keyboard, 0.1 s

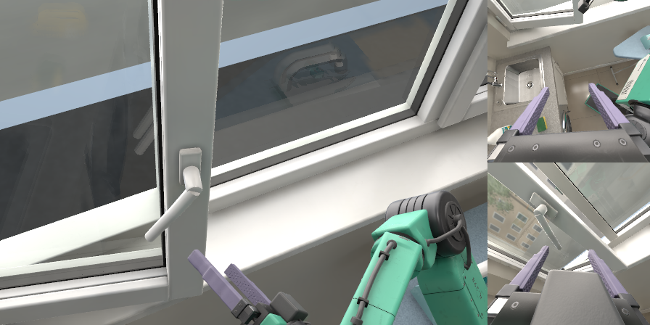R 25 723 389, -60 18 78, 55 80 24, 80. L 104 728 -23, -28 81 52, 93 10 34, 80. Camera 2154, 7 79 62, 100 -8 0

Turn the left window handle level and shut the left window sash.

R> a9 r5 s2 i3 e1 l3
